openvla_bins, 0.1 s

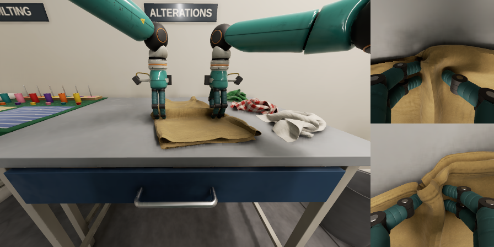R 110 -40 465, -1 92 40, 11 39 -91, 26, tips 0 -22 143, 12 22 145, -12 22 145. L -88 -37 455, -1 92 39, -5 -39 92, 27, tips 0 22 144, 12 -23 145, -12 -22 145. Base. Head 0 23. Camera 923, 0 -92 -39

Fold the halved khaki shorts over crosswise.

128 128 128 128 128 128 89 128 127 128 128 129 128 128 129 128 128 128 128 128 128 128 84 128 128 128 128 127 128 128 128 128 128 128 128 128 128
